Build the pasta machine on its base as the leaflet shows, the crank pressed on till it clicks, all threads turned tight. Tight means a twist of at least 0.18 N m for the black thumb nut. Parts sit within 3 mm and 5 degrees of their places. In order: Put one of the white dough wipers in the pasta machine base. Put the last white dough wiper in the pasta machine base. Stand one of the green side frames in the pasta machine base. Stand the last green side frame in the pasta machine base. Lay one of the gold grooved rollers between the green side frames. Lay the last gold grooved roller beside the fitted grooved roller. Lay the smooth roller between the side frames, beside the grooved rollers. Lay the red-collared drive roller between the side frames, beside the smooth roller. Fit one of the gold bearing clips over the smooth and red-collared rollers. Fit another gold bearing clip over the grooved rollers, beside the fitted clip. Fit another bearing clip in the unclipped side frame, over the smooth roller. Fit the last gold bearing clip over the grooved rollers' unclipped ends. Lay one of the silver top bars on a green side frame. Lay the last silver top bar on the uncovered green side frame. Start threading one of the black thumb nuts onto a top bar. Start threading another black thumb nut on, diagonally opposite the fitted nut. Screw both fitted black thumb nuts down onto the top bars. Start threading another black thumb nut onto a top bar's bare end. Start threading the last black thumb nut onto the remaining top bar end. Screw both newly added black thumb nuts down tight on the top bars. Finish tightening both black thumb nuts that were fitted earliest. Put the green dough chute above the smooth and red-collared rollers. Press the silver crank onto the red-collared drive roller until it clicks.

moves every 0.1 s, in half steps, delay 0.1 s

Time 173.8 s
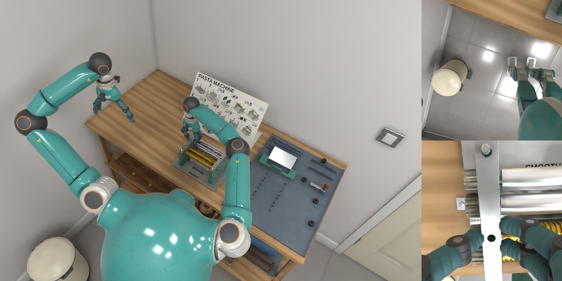C551 R495779474500600499584499445013t500484645i512514646m488514646e541720416 L421710447499600500595501470126t500575645i512426647m488426647e366687411

R503500501
R501502502
hold
R499500503
R498498501
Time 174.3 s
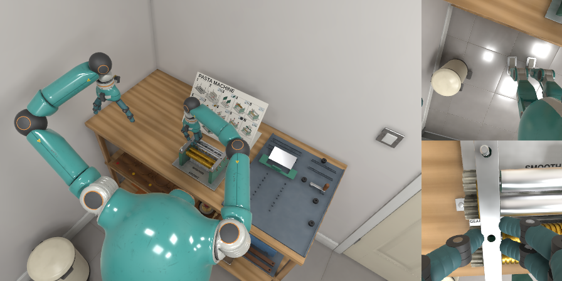C551 R495780475500600499584499445013t500484645i512514646m488514646e541720416 L421710447499600500595501470126t500575645i512426647m488426647e366687411

R497500499
R499500498
R502502496
hold
R503502498
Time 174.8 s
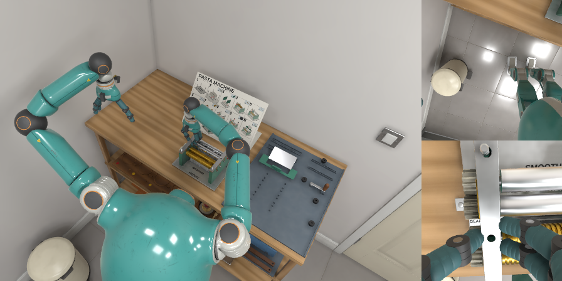C551 R495780474500600499584499445013t500484645i512514646m488514646e541720416 L421710447499600500595501470126t500575645i512426647m488426647e366687411

hold
hold
R502502499t500509497i500493498m500493498
Rt500503499i500498499m500498499
Rt500499500i500501500m500501500
Rt500498500i500502500m500502500
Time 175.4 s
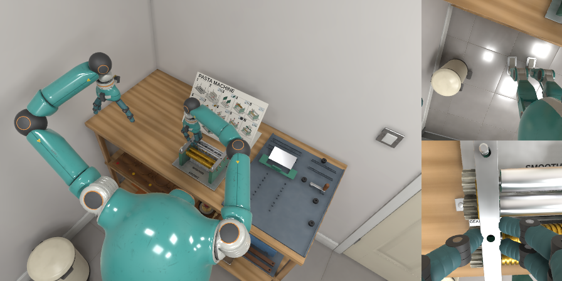C551 R495780474500600499584499445014t500483646i512514646m488514646e542720416 L421710447499600500595501470126t500575645i512426647m488426647e366687411

Rt500497500i500504500m500504500
Rt500497500i500505500m500505500
Rt500496499i500505500m500505500
Ri500504500m500504500
Rt500498500
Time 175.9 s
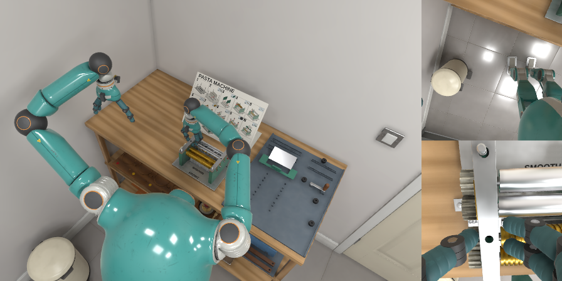C551 R495780474500600499584499445024t500478645i512519646m488519646e542721416 L421710447499600500595501470126t500575645i512426647m488426647e366687411

hold
R500496500
R500480500
R500460500
R500442500
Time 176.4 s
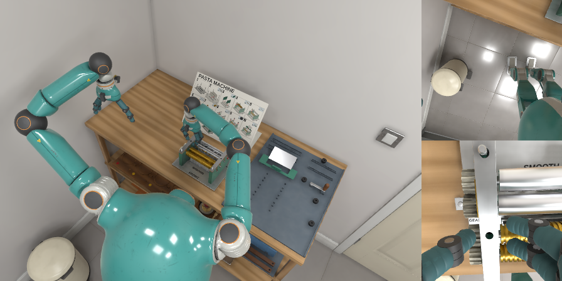C551 R495778474500600499584499445028t500476645i512522646m488521646e542720416 L421710447499600500595501470126t500575645i512426647m488426647e366687411

R500432500
R500436500
R500450500
R500472500
R500492500
